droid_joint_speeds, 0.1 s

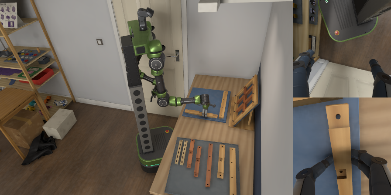R joints 18 -4 100 39 -86 106, 459 -273 816, 0 1 -100, -54 -84 0, 35, tips 0 -26 145, 12 26 146, -12 26 147. L joints -24 -41 103 1 -98 1, 90 216 684, 7 -3 -100, -92 39 -7, 126, tips 0 75 145, 12 -74 147, -12 -74 147. Torso joints 670. Base. Camera -122 -1704 2205, 4 80 -60, 98 -15 -13

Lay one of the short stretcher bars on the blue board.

[0.00, 0.06, -0.05, 0.01, -0.06, -0.06, 0.84, 0.000, 0.000, 0.000, 0.000, 0.000, 0.000, 0.000, 0.002, -0.009, 0.00, 0.00, 0.00, 0.00, 0.00, 0.00, 0.00, 0.000, 0.000, 0.000, 0.000, 0.000, 0.000, 0.000, 0.000, 0.000, 0.000, 0.000, 0.000, 0.00]
